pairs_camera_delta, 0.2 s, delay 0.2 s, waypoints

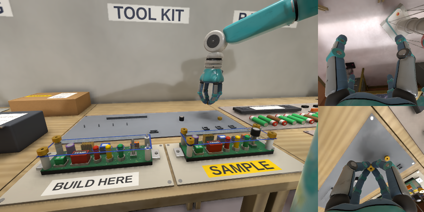R 199 -19 532, -1 95 30, 6 30 -95, 11, tips 0 -12 122, 12 0 122, 0 12 121, -12 0 122. L -446 -23 -232, 0 96 29, 70 -21 68, 126, tips 0 73 123, 73 0 123, 0 -73 123, -73 0 123. Base. Head -46 17. Camera 1058, 0 -96 -29

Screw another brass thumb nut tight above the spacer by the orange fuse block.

R: position x=-60 y=+8 z=-60 rotation rx=+0.2 ry=-24.2 rz=-7.8 grip=-11 thumb thumb_x=+0 thumb_y=+8 thumb_z=-4 index index_x=-13 index_y=+0 index_z=-7 middle middle_x=+0 middle_y=-13 middle_z=-7 ring ring_x=+13 ring_y=+0 ring_z=-8 | L: position x=+0 y=+0 z=+0 | base forward=+0 left=+0 turn_left=+0.0 | head pan=+0.4 tilt=+0.0
